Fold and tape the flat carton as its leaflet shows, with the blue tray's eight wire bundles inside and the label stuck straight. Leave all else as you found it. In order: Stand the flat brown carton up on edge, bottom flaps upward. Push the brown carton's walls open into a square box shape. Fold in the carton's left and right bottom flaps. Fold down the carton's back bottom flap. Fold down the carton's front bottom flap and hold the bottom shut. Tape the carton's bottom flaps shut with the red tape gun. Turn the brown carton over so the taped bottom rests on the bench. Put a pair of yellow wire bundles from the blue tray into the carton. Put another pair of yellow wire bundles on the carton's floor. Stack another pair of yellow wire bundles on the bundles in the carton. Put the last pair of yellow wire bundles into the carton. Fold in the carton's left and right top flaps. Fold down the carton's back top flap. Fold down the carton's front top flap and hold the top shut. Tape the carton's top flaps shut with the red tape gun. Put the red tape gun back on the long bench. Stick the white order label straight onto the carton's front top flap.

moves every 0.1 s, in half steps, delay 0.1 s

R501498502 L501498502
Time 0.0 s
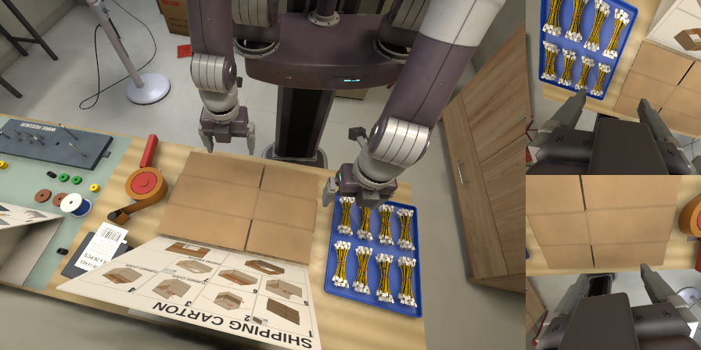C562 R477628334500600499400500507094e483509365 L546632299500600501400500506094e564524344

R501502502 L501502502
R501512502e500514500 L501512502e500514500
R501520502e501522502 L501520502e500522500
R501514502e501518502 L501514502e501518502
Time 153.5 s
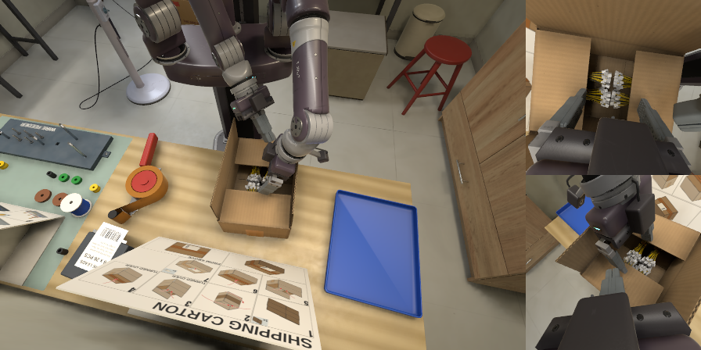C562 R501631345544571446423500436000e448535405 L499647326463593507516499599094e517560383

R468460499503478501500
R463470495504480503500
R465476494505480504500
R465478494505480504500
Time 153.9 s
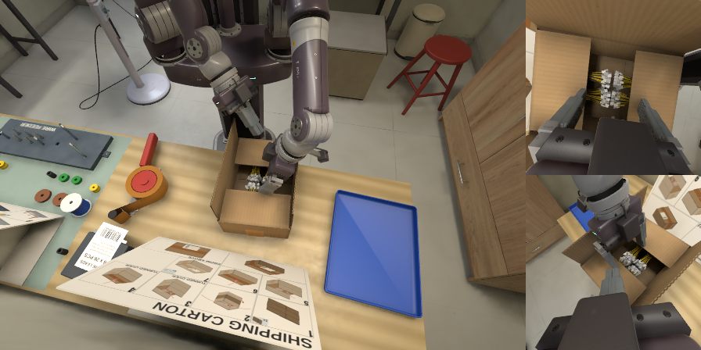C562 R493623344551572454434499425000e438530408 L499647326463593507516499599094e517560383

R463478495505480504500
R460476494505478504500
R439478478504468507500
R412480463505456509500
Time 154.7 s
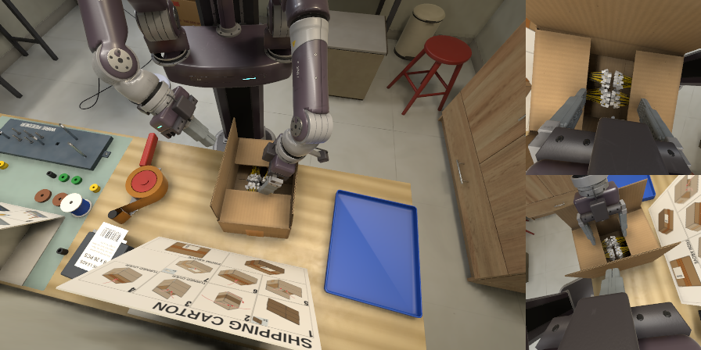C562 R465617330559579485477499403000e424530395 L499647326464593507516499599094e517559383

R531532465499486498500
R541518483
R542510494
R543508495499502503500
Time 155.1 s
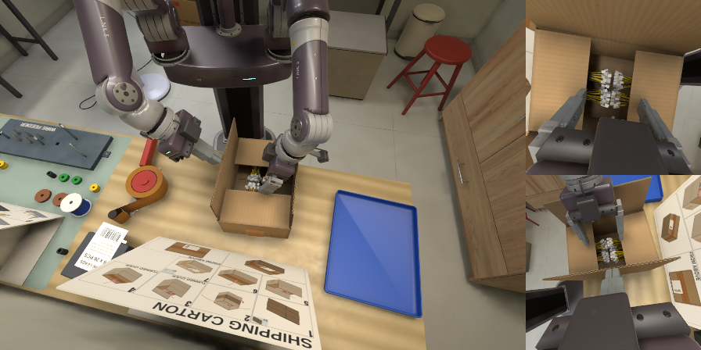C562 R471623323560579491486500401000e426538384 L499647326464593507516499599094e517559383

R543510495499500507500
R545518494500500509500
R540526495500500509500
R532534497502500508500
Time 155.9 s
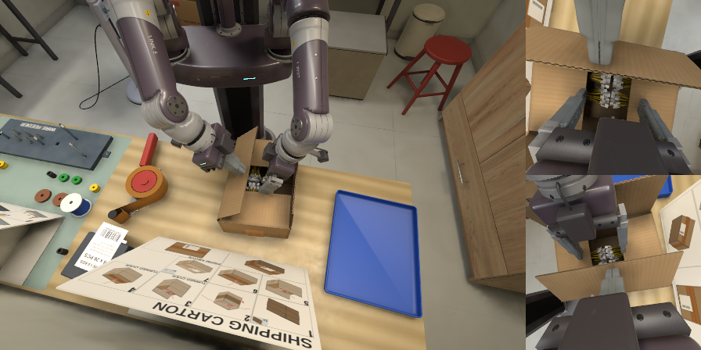C562 R484633321553585491485499401000e436544379 L499647327463593507516499599094e517560383

R502536504 L506478494
R502526504 L518444486499498503500
R504518503 L524414485499492507500
R505518504 L520400491501486511500
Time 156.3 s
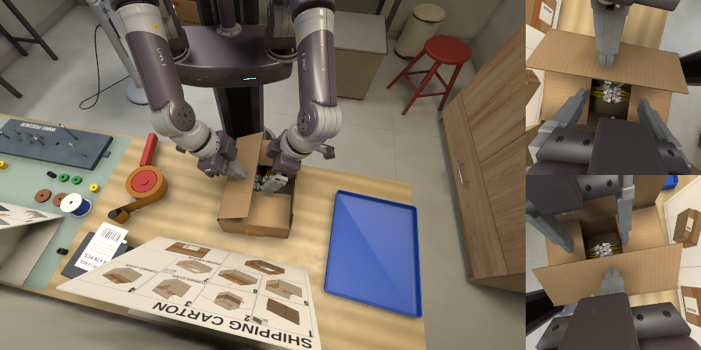C562 R485638320551586491485499401000e438547377 L502639325462592506515499599094e518558383

R502518504 L535400497503478514500
R502516504501500502500e503506494 L556410500502468517500e537476530
Re505502493 L573436502499458516500
R500510504 L579472503497450515500
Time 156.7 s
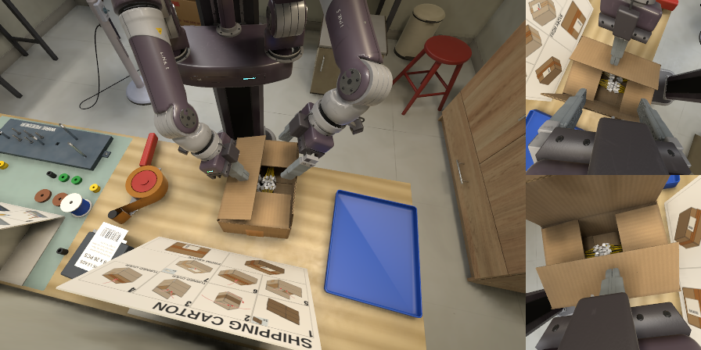C562 R485639320550586491485499401000e438547376 L512619324452587498494499600094e523550389

L554502508497448511500
L516520509499452507500
L489534508499466503500
L479544507
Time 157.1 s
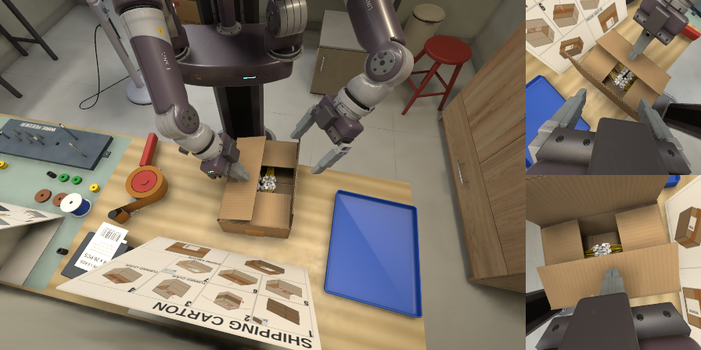C562 R485640320550586491485499401000e439547376 L521620325449583478459499591094e528547397

L474536507500498500500
L470518507
Re504504498 L461506507497500504500e485506510
L453508509497500506500
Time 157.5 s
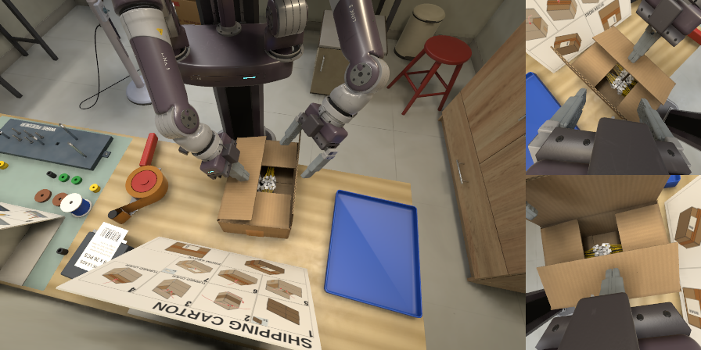C562 R485640320550586491485499401000e439547376 L515627326450583476456499590094e526547399

L448516509497500506500
R498508505 L445526511497502506500
R500510504 L448530509497502506500
R500514504 L456536510498502508500
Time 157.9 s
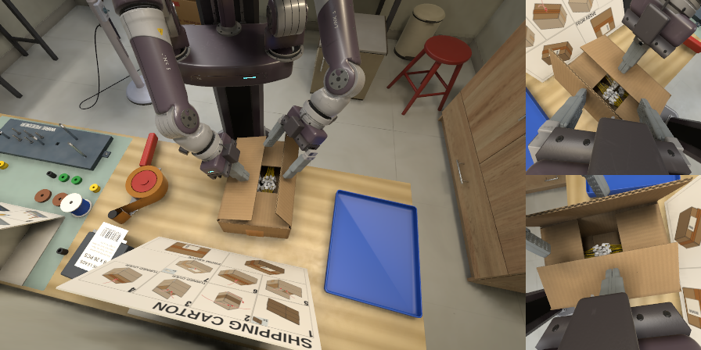C562 R485640320550586491485498401000e439547376 L504631328446580473455500589094e522549401

R500516504 L466536509499502507500
R500516504 L474536507
L480536506
R498512505 L488536507
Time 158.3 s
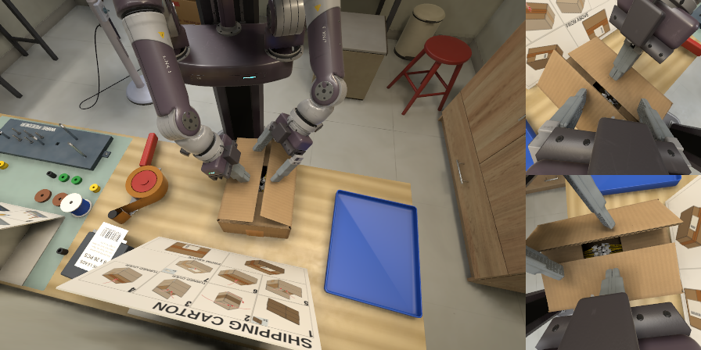C562 R486641320550586491485498401000e439548375 L498638329443577471455501590094e520552400

L494530506503500501500
L497524504
L499516503
hold
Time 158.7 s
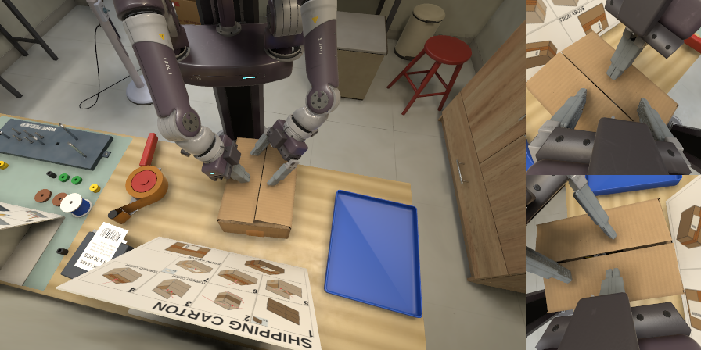C562 R486642320550586491485499401000e439548375 L496643329443577471456501590094e520554398

hold
hold
L501508502
R494504506501498502508 L501512502
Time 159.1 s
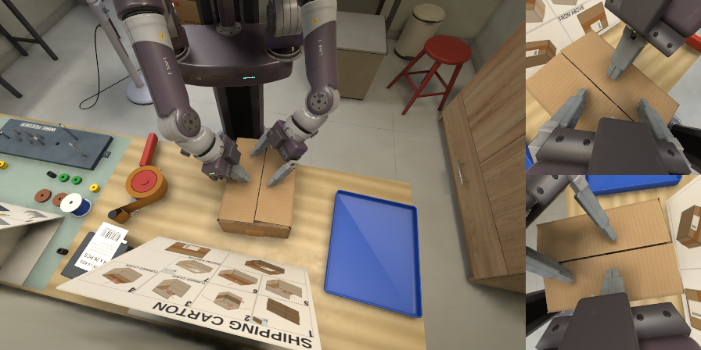C562 R486642320550586491485498401000e439548375 L496643329443577471456501590094e520555398

R477488508501498497500
R456468510496496493510
R431464519488482495500
R414472530480466501507
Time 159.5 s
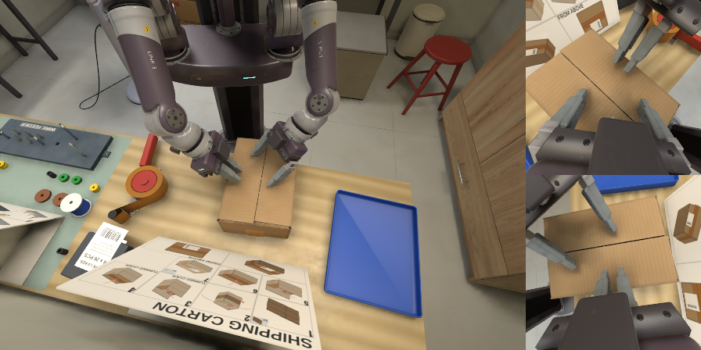C562 R479638322553585491488496401016e435546376 L496644329442577472456500590094e520555398

R412486535474456507500
R413496537470448511507
R413502537467446515500
R415502536467446515507
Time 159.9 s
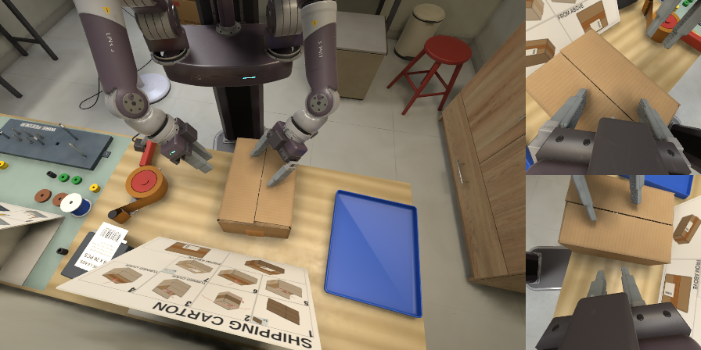C562 R459636329550586490523476406030e425539382 L496644329443577472456500590094e520555398

R415502536467446515500
R415502536468446517508
R415502536470446516500
R415502536469446514507
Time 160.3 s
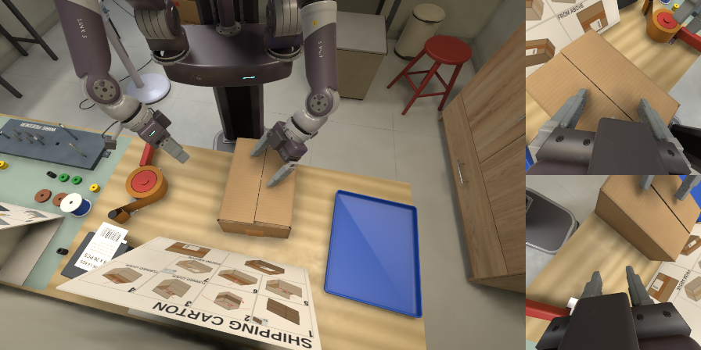C562 R440636336544589487560460431045e418534388 L496644329443577472456500590094e520555397

R415502536467448515500
R415504536467448515507
R414510534468446517500
R415520532469450519500
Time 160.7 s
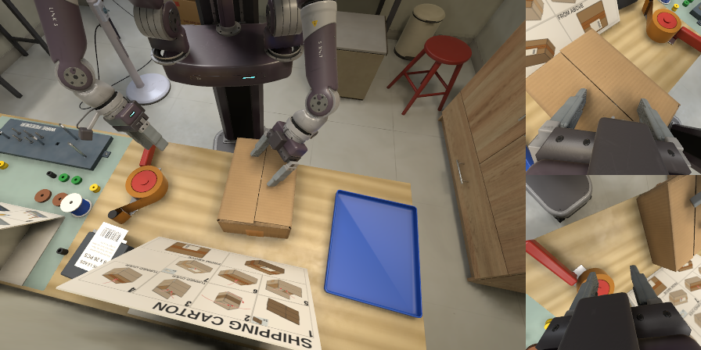C562 R420637344539590481585456470059e409531394 L496644329443577472456500590094e520555397

R426548523480464522500
R438574515489478526500
R455574506494490523500
R472556503498496517503
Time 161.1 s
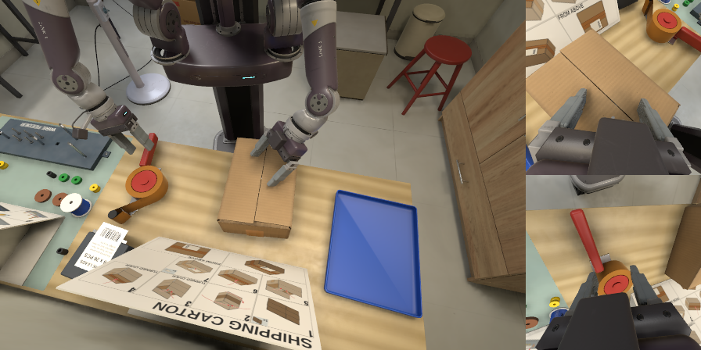C562 R405649348529593477595469496059e402535392 L496644329443577472456500590094e520555398

R488530502501500511500
hold
R501500502499500503500
hold
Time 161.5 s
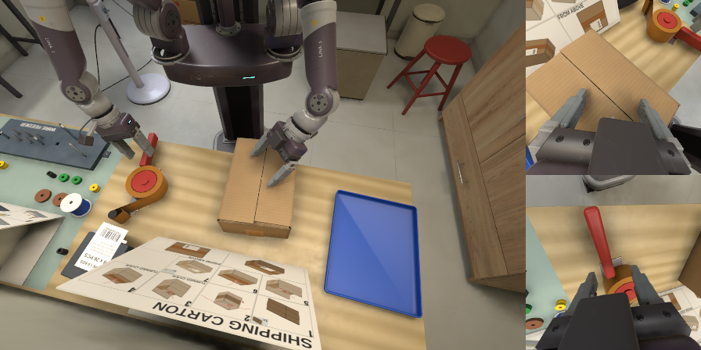C562 R402655348523595478597475497062e400539388 L496644329443577472456500590094e520555398

hold
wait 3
R503500501
hold
R503498501
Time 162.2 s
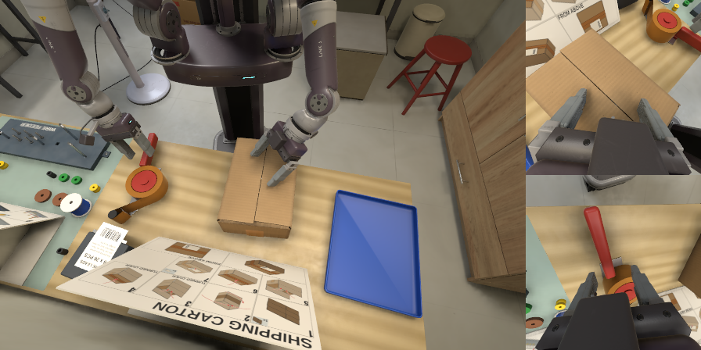C562 R402655348523595477597476497062e400539388 L496644329443577472456500590094e520555398

hold
hold
R502518499499500507500 L501508502
R501536497500498513500
R501544497500498518500
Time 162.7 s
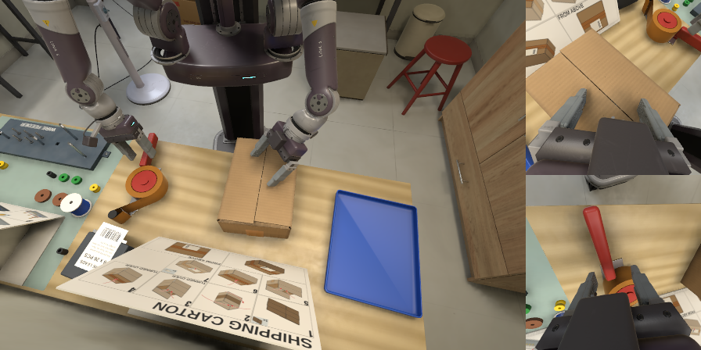C562 R403658348520595478598479497062e401540387 L496644329443577472456500590094e520555397

R499544498499498519500
R499540498500498518500
R499534498499498514500
R500520500498500510500
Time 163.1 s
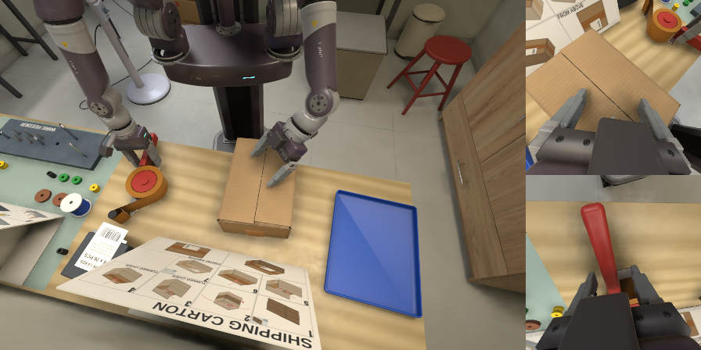C562 R402668347507597479600492499062e404546382 L496644329443577472456500590094e520555397

hold
R500498500500500500500
R500498500500500500460
R501498502500500500460
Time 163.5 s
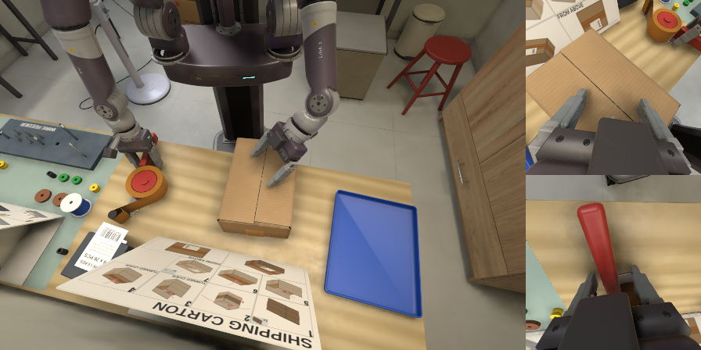C562 R402670347505597478600495499062e405549382 L496644329443577472456500590094e520555397

R501500502500500500460
R501500502500500500473
hold
hold
hold
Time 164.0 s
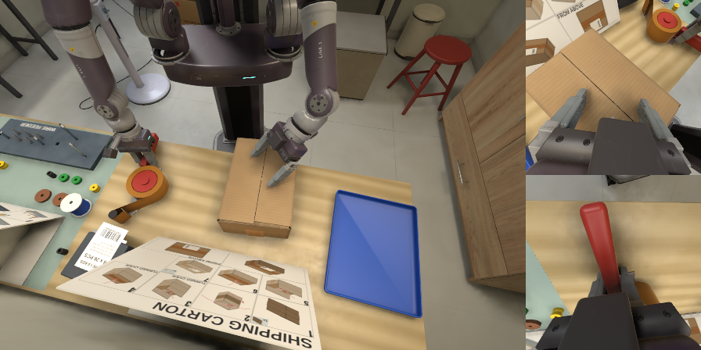C562 R402670347504598478600496498027e406549382 L496644329443577472456500590094e520555397

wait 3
R501502502
hold
hold
R500494500500500475500
R498484501499500451500 L501506502
R492480502500500441500
R490478503501500438500 L501506502
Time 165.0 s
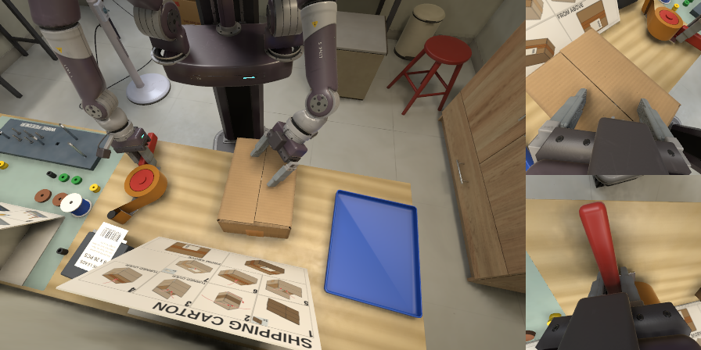C562 R402668347521595477598478499027e398549382 L496644329443577472456500590094e520555397

R489478506501502438500
R487474505502504440500
R494456501500508441500
R501432497501514443500
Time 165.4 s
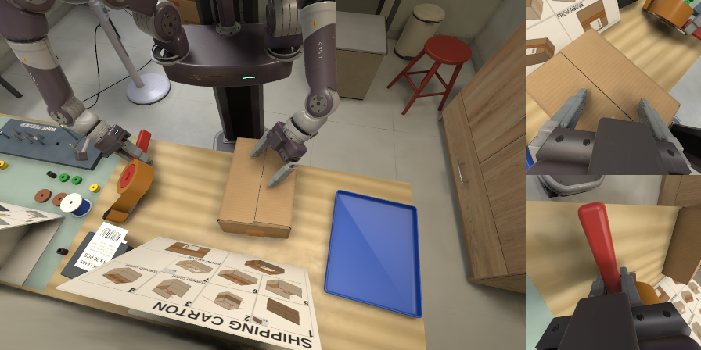C562 R399664347561576478578437500026e380557382 L496645329443577472456500590094e520555397

R502406490509518445500
R501386484518518449500
R499376480525516457500
R501376477528514463500
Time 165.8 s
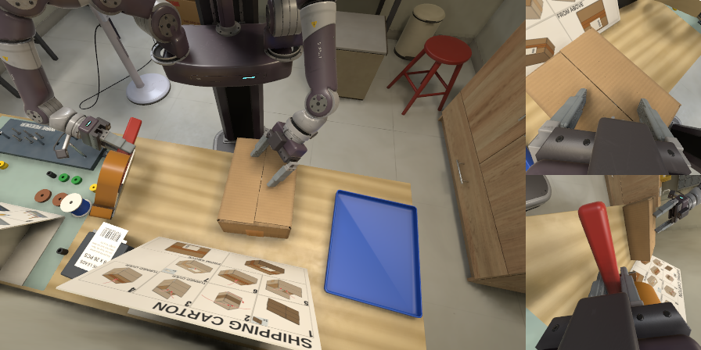C562 R399645345583548473546412486026e374558385 L496645329443577472456500590094e520555397

R514382470528512467500
R533396464527510470500
R561416456528510476500
R584438453525510482500
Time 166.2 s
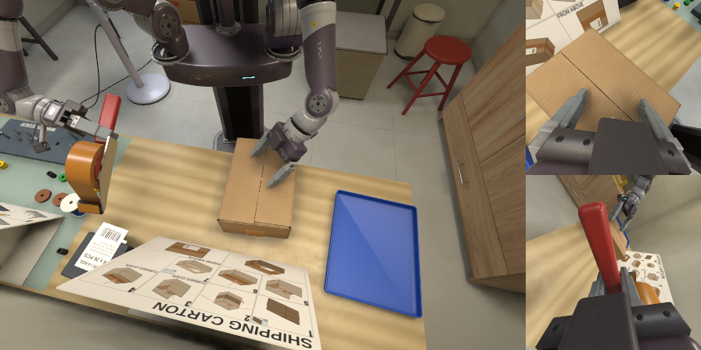C562 R403620338591532474520410461026e379550387 L496645329443577472456500590094e520555397

R596446451523508483500
R596450451524508485500
R594452450522510486500
R595450449522510486500
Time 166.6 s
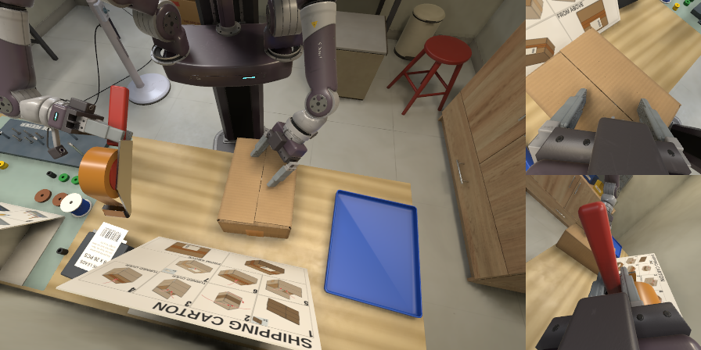C562 R422607328593525475506419442026e391545384 L496645329443577472456500590094e520555397

R596450451525510487500
R595450449523510488500
R595450449522510486500
R594452448522510486500
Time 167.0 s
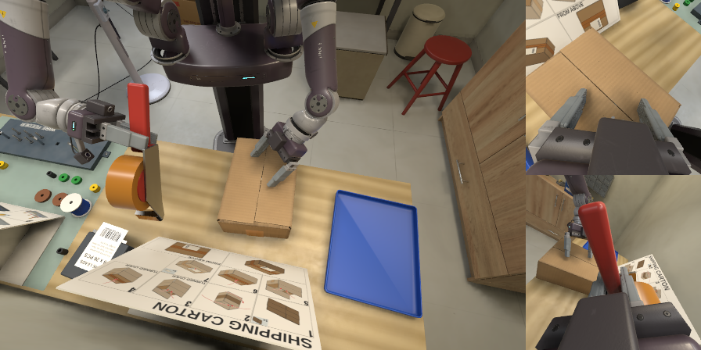C562 R444597317594520473494432427026e403541382 L496645329443577472456500590094e520555397

R594464443525508487500
R593478437527508490500
R590498430526506493500
R585516425527504495500
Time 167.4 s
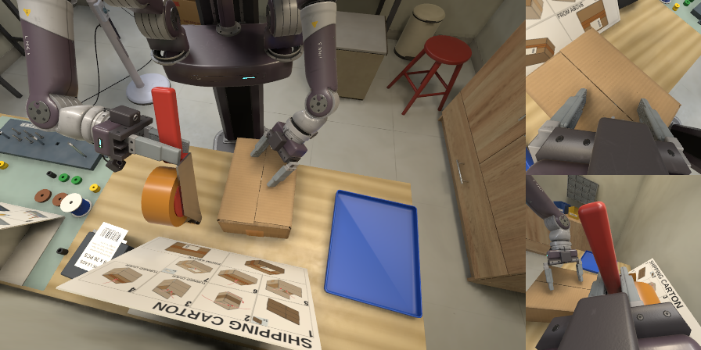C562 R465589304595516473484450415026e414543377 L496645329443577472456500590094e520555397

R583526422528504497500
R581530423526504498500
R573550437523504497500
R562570451521504498500
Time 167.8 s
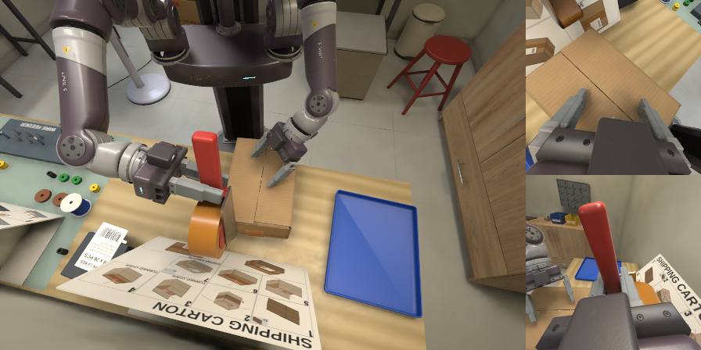C562 R483593288595518476482471406026e423558365 L496645329443577472456500590094e520555398

R543572470515504499500
R524560485506504499500
R509534495502502499500
R502512499
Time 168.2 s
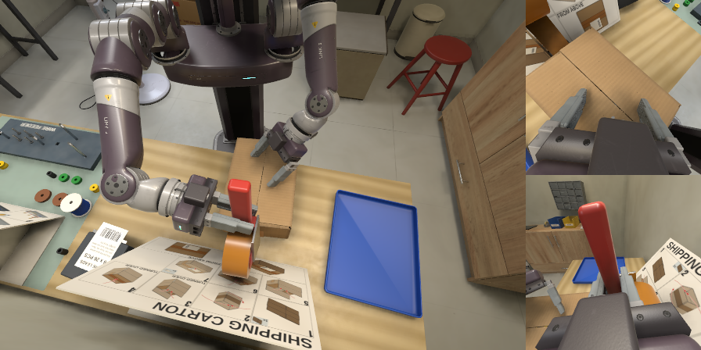C562 R494607280596519478481483403026e429574358 L496645329443577472456499590094e520555398

hold
hold
R504498512 L502506504
R508498523
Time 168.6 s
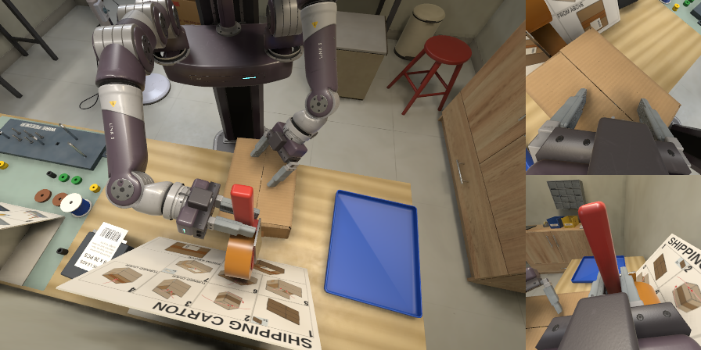C562 R494609280596519478481484403026e429575357 L496645329443577472456500590094e520555398

R511496528
R511496528
R511496528
R511498528
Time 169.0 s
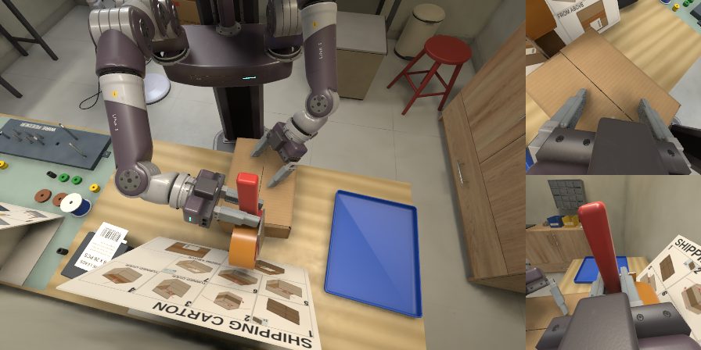C562 R496609285595519477480481404026e430569360 L496645329442577472456500590094e520555398

R507498521506500499500
hold
L501508502
hold
hold
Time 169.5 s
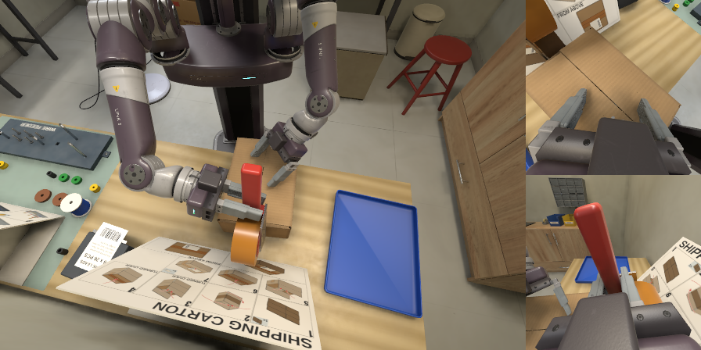C562 R497609288595519476480480404027e431566361 L496645329442577472456499590094e520555398

R502482512504500500500
R502464521500500500500
R503458528496500500500
R505460527496500500500
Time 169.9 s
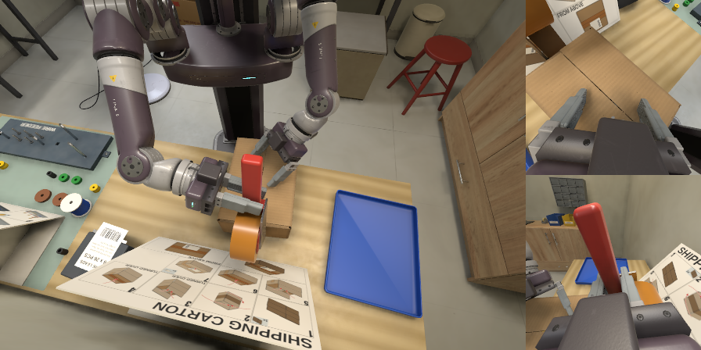C562 R497604290595519475480476405027e431563363 L496645329442577472456499590094e520555398

R505460522494498501500
R503460523489498501500
R505470538475500504500
R507484560463500506500
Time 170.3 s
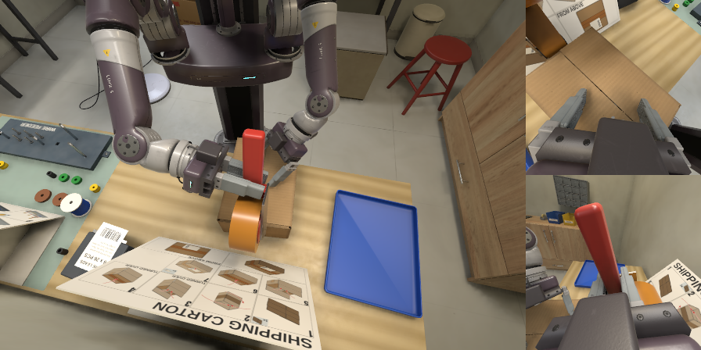C562 R498596295595517473480465409026e431555368 L496645329442577472456499590094e520555397

R508502575457498505500
R509518586455496506500
R511534585463498506500
R510540574472498503500
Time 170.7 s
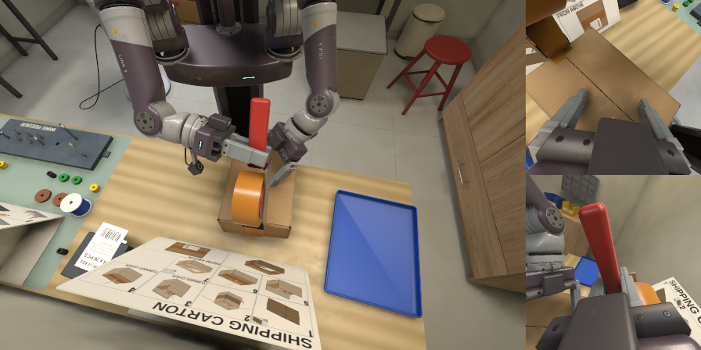C562 R500599312594513468482437424026e432546377 L496645329442577472456499590094e520556397

R508530545486498503500 L501506502
R504516516
Re501498486
hold
